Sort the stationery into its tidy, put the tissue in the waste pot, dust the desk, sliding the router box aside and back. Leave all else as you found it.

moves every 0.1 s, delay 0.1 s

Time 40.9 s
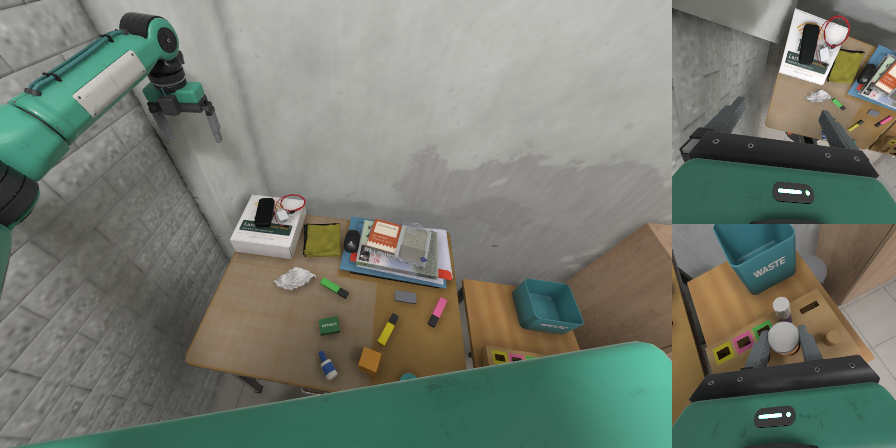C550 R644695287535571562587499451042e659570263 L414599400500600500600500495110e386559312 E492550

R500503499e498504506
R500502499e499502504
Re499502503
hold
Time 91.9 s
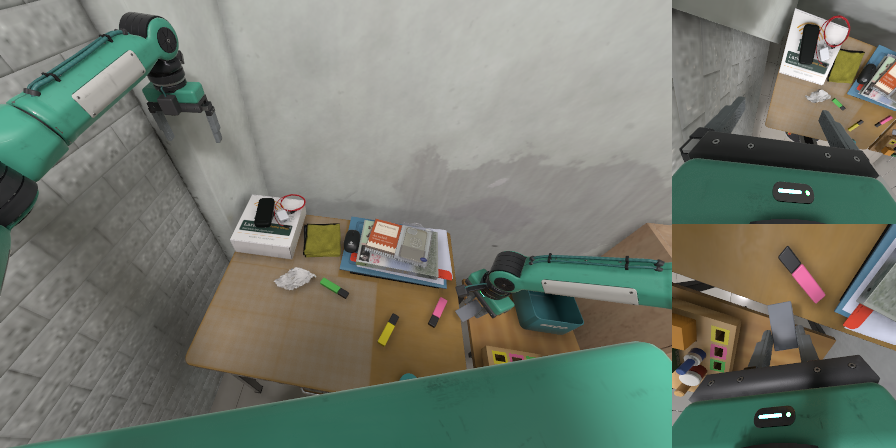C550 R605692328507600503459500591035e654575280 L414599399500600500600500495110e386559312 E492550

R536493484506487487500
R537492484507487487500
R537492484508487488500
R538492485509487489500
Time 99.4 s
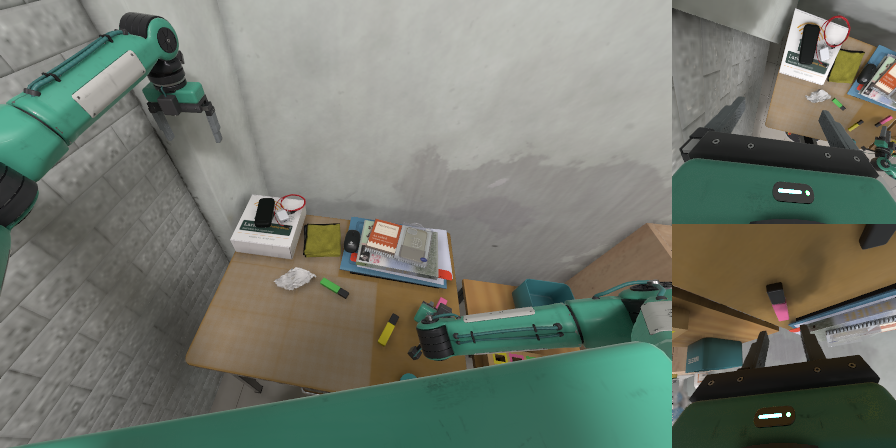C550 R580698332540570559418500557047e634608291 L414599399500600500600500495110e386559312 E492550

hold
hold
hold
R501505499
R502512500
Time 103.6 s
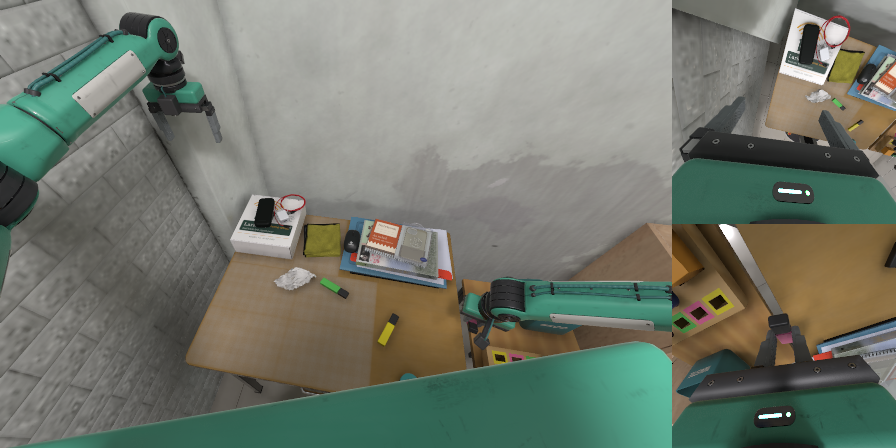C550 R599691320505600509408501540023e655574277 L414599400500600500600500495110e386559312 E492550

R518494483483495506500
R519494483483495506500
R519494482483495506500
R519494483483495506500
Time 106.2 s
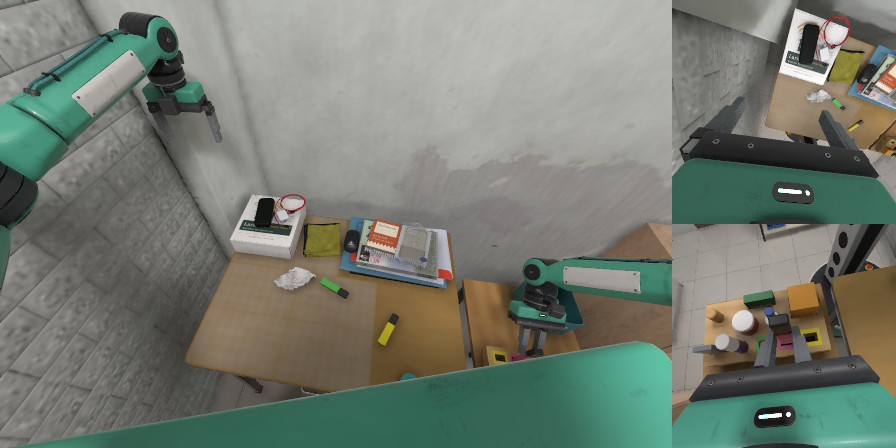C550 R626691298489570430401500516023e651579283 L414599399500600500600500495110e386559312 E492550

R499512498
R499513498
R499513498
hold
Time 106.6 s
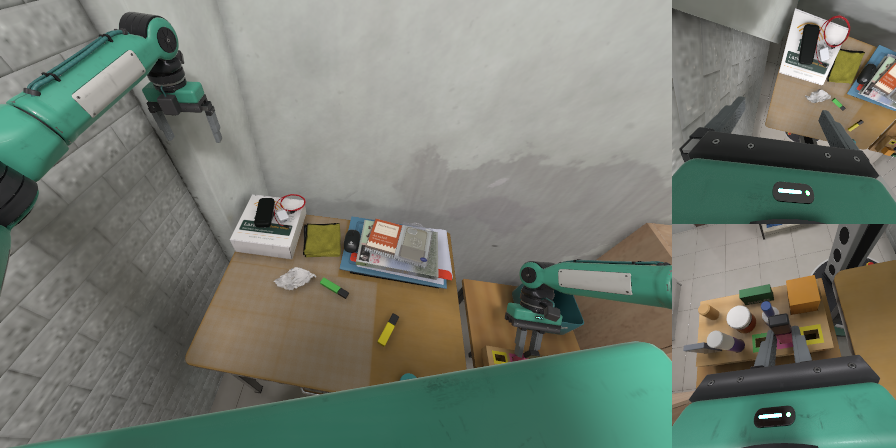C550 R626696298489570430401500516023e649582285 L414599399500600500600500495110e386559311 E492550

R499502498
hold
hold
R500500498500500500510
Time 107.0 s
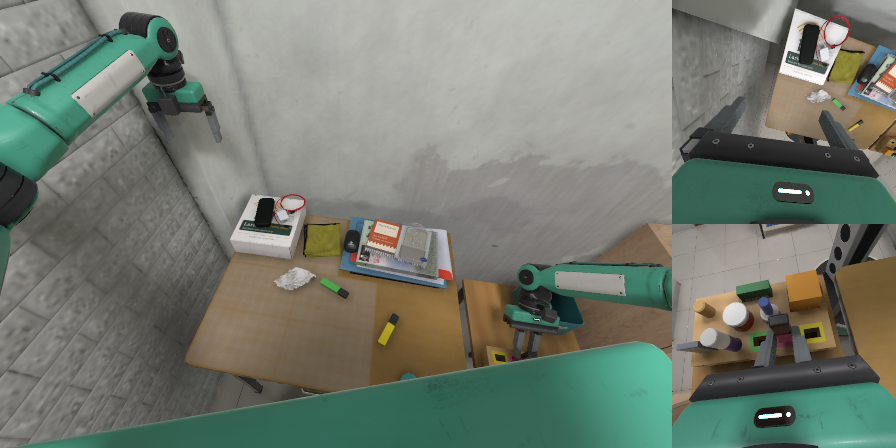C550 R627698298489571430401501516023e649583286 L414599399500600500600500495110e386559311 E492550

R500500498500500500506
hold
hold
R499497500
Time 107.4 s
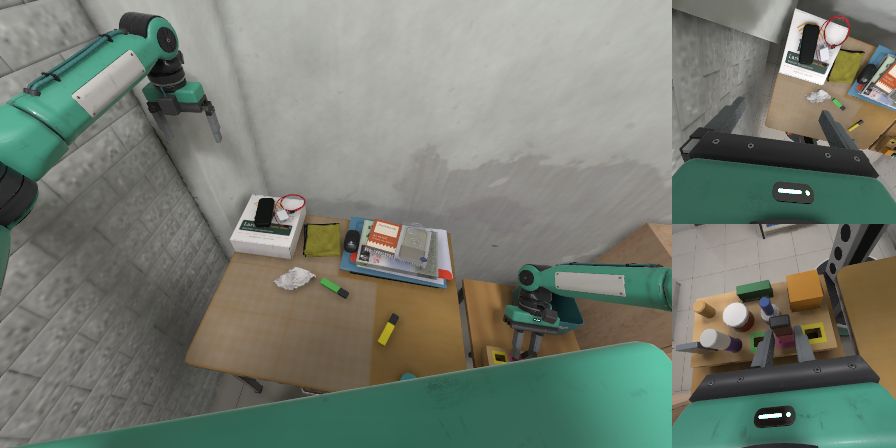C550 R627698298489570430401501516029e649583285 L414598399500600500600500495110e386559311 E492550

R499491504
R500483509
R501478512
R500475512501501500500
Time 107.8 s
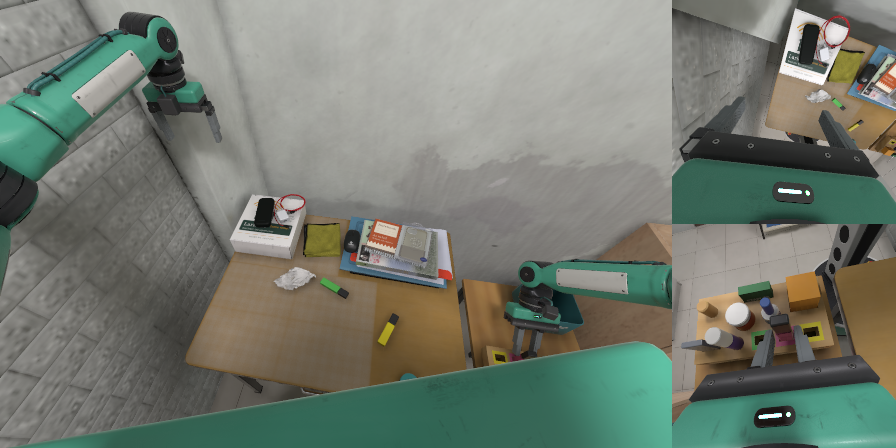C550 R627693301489571430401501516029e650580285 L414599399500600500600500495110e386559311 E492550

R490473512503503500500
R476473511505506499514
R460478505507509498500
R449486498508511498516
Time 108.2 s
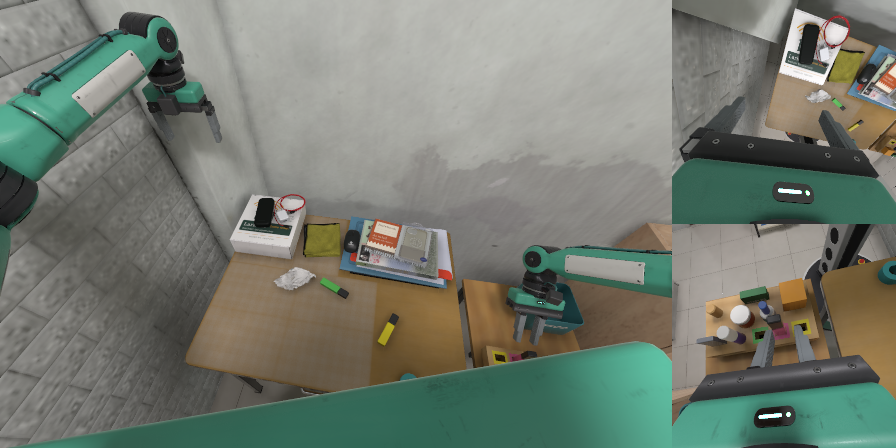C550 R620683306486574435402501522043e653574281 L414598399500600500600500495110e386559311 E492550

R444495491509511498500e502494498
R444502487508511498513
R445507485508511498500
R446511483508511497506
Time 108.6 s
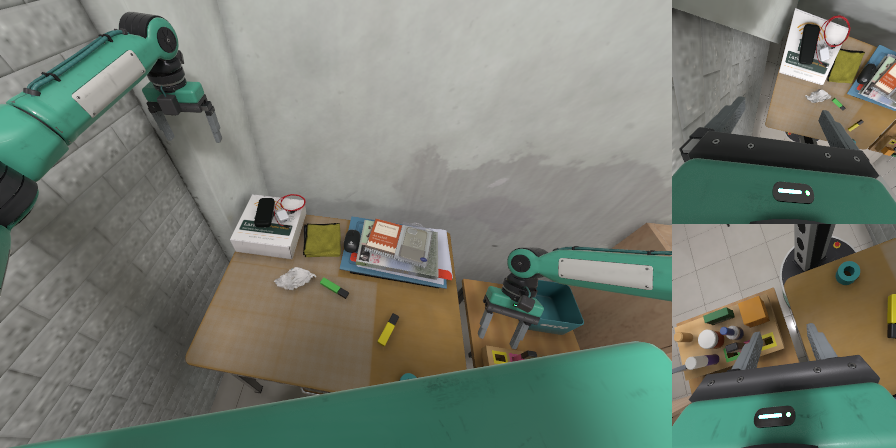C550 R595683302479583449408501538068e654574281 L414599399500600500600500495110e386559312 E492550

R447513482508511497500
R447514481507510497500
R448513482507510496500
R448514483507510496500e484524519
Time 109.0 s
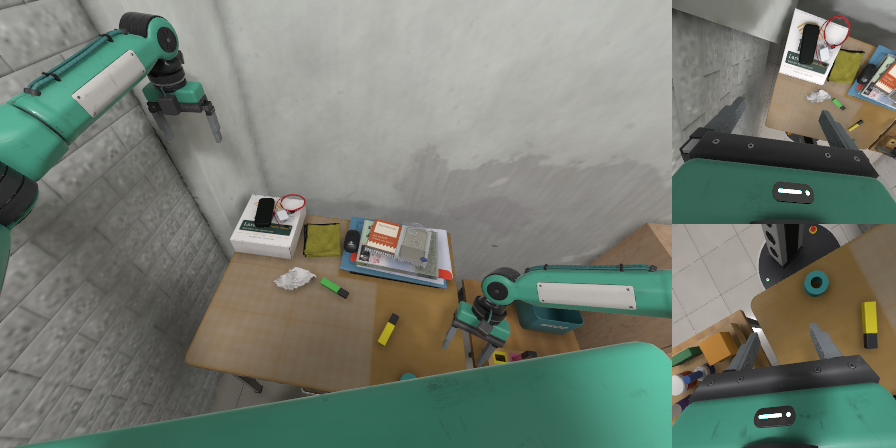C550 R576688296477589460413500550074e650581285 L414598399500600500600500495110e386559312 E492550

R452515484506510496500e482525520
R459515485505509497500
R471513490504506497500
R482512493503504498500
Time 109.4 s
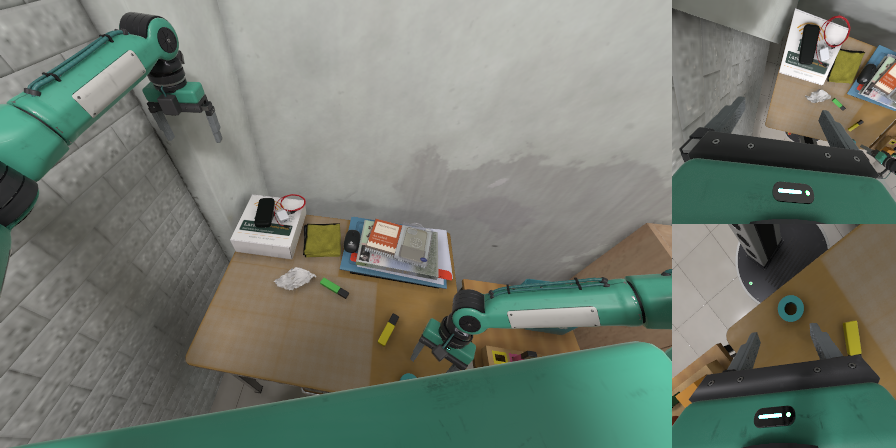C550 R558695290478593470420500561074e643591291 L414599399500600500600500495110e387559311 E492550

R491509496
R497506497501501500500
R499503499
R499502499
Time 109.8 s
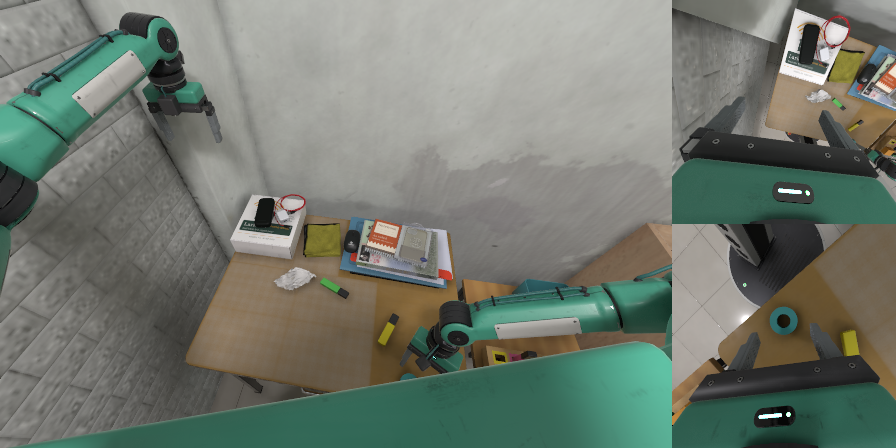C550 R554699289478594473422500563074e641594292 L414599399500600500600500495110e386559312 E492550

hold
R500500499
hold
hold
R498505496
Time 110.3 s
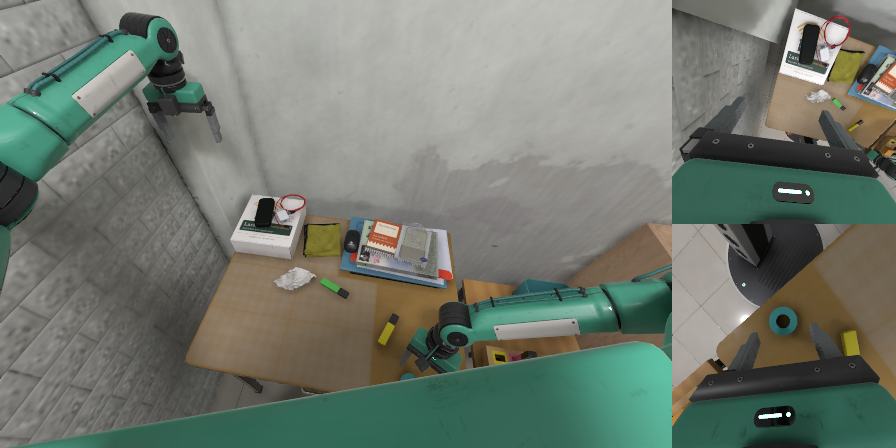C550 R554699289478594473422500563074e641595292 L414599399500600500600500495110e386559312 E492550

R496512494
R495516492
R495516492
R495516493
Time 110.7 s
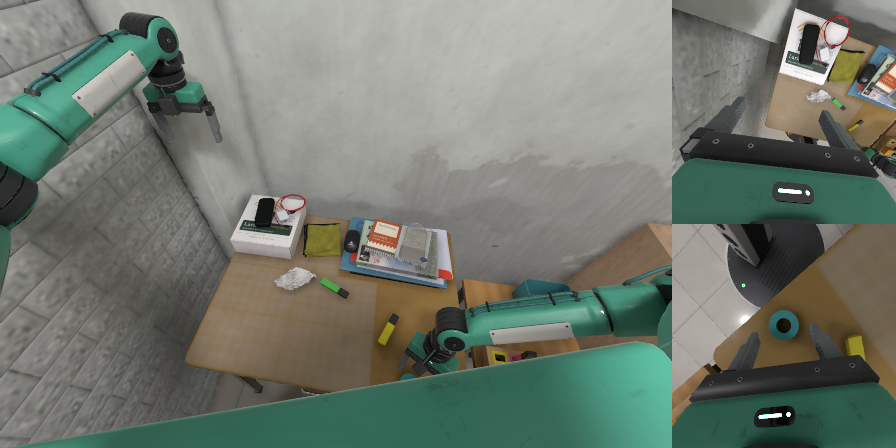C550 R553704287478594473422500563074e639599292 L414599399500600500600500495110e386559312 E492550

R496515494
R497514495
R497512495
R498507497
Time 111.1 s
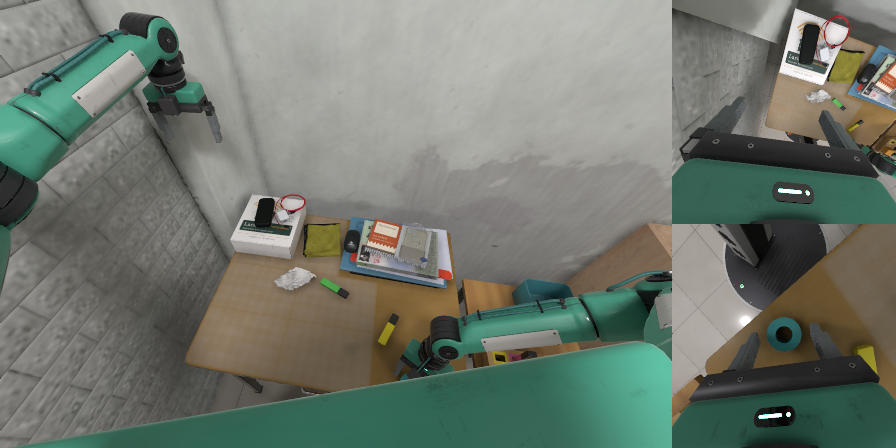C550 R551711284478594473422500563074e636603292 L414599399500600500600500495110e387559312 E492550

hold
hold
R500499499500500499468
hold
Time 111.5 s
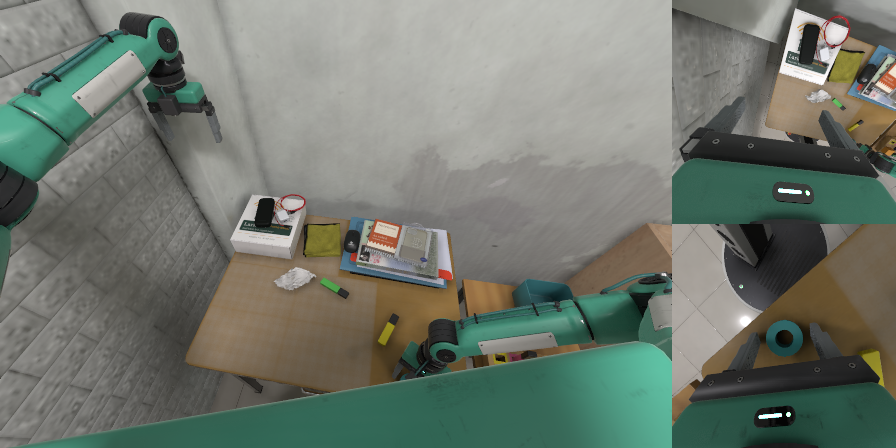C550 R551712284478594473422500563071e636604293 L414599399500600500600500495110e387559312 E492550

hold
hold
R499496499
R499490499
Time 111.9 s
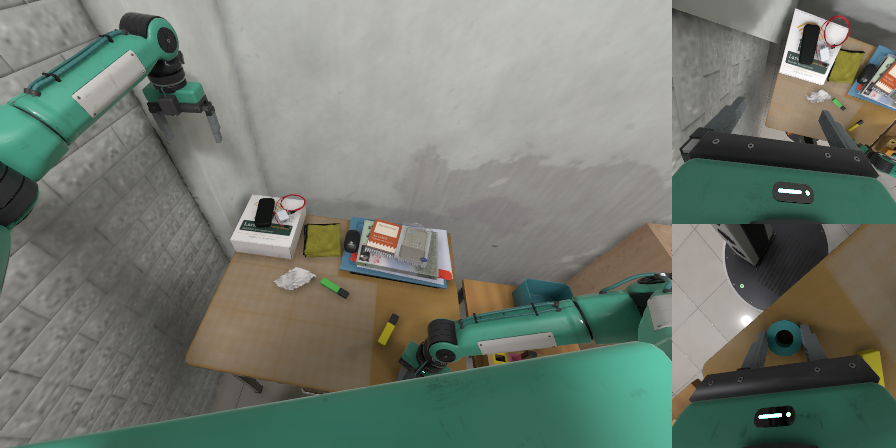C550 R551712284479594473422501563048e636604293 L414599399500600500600500495110e387559312 E492550

R500484499501500500490
R500478499
R500478499
R500481499
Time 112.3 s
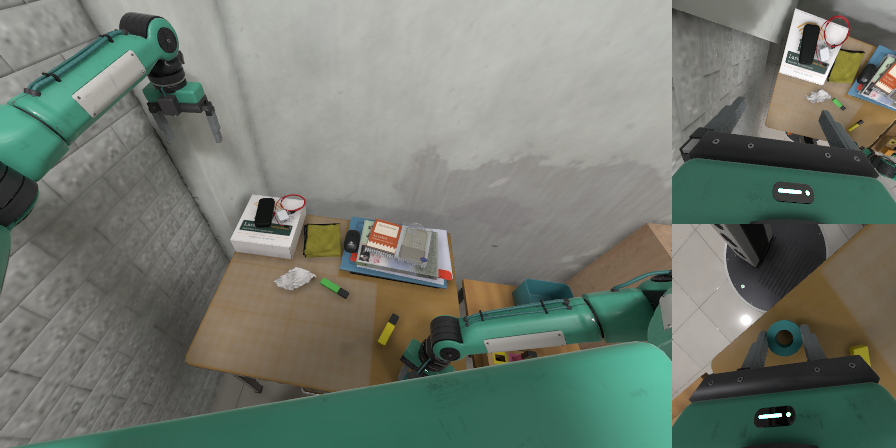C550 R551704284479594474422500563048e639600292 L414599399500600500600500495110e386559312 E492550

R500488499
hold
hold
hold
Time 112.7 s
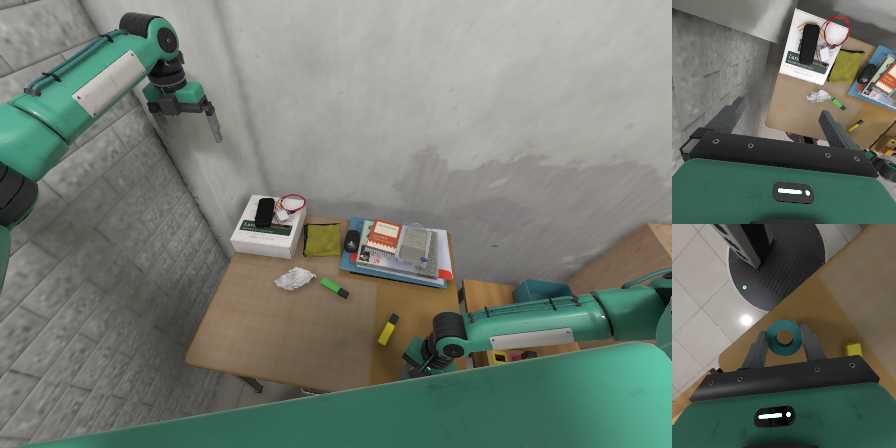C550 R551701284479594474422500563047e640598292 L414599399500600500600500495110e386559312 E492550

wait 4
R507492498500501500500
R517484498500502500500
R532479496500502500500
R544479494500502501500
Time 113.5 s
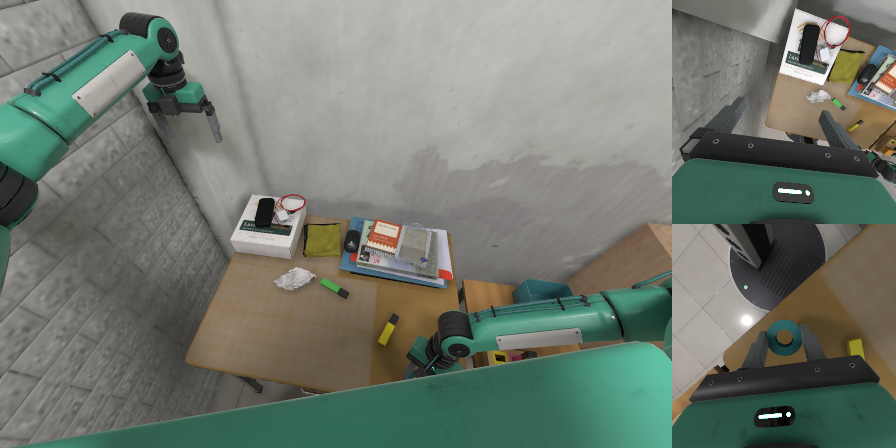C550 R556697284478594474423500564047e646591287 L414599399500600500600500495110e387559311 E492550

R551482494500503500500
R553484494500503500500
R554486494499502500500
R555487494499502500500
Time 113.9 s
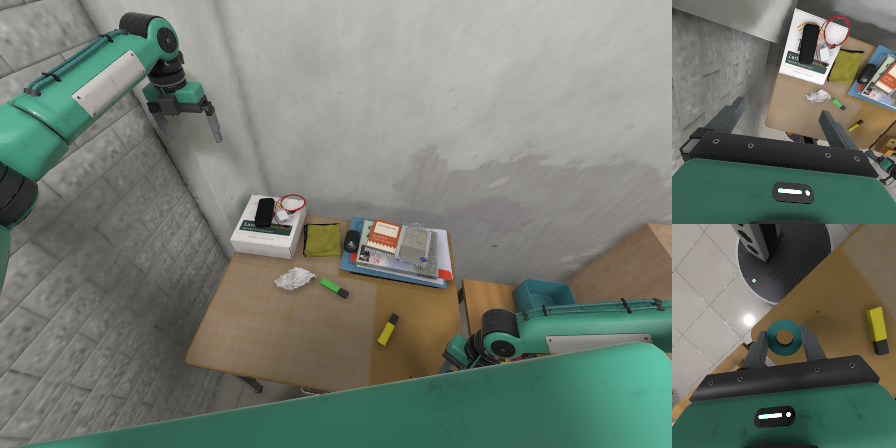C550 R577690282477594475426500567047e656574273 L414599400500600500600500495110e386559312 E492550

R555490494500503500500
R555491494
R555492494500502499500
R556494494500502499500
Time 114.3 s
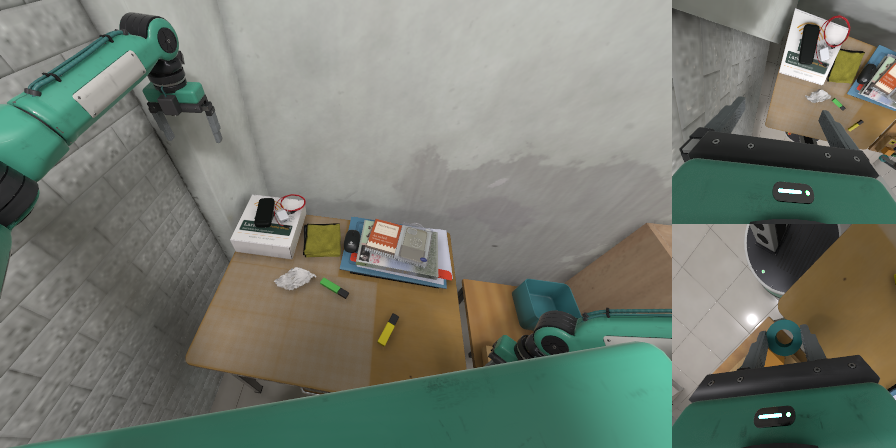C550 R600685279476594475428500569047e661559260 L414599400500600500600500495110e386559312 E492550

R556496494500503499500
R555497495e502484481
R556499494500502499500
R556500494500503500500
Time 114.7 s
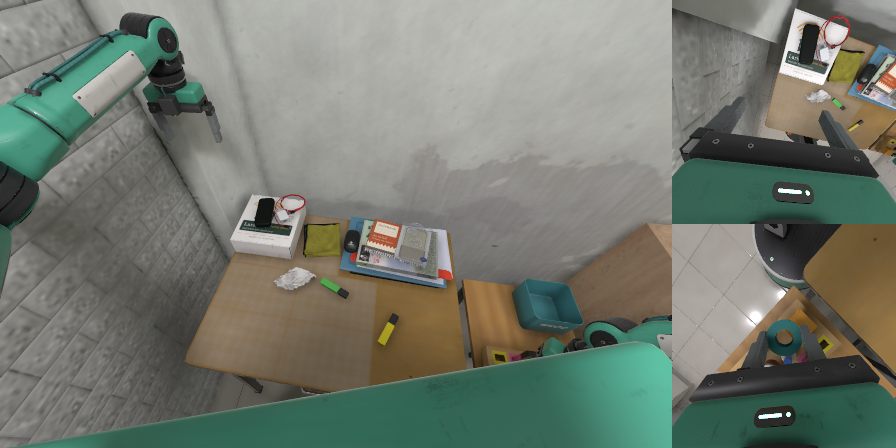C550 R627684277476594476431501572047e662550252 L414599400500600500600500495110e386559312 E492550

R557502493500503500500
R554505494500502499500
R550508495500502499500
R543511496
